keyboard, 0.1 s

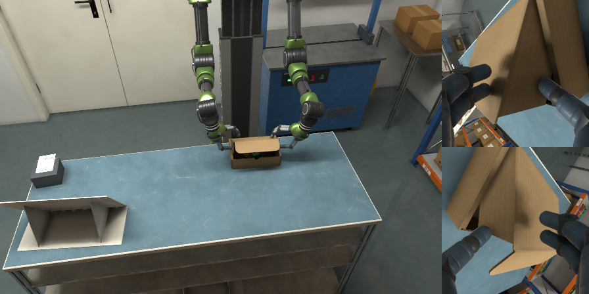R 25 1106 1198, 62 73 29, 46 -63 62, 52, tips 0 -35 146, 12 34 147, -12 34 147. L 241 1132 1221, -78 61 16, 54 78 -32, 51, tips 0 35 146, 12 -34 146, -12 -34 146. Base. Camera 2055, -2 69 72, 100 3 0

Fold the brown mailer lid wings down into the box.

R> a1 r3 s1 k2 q2 j1 x1
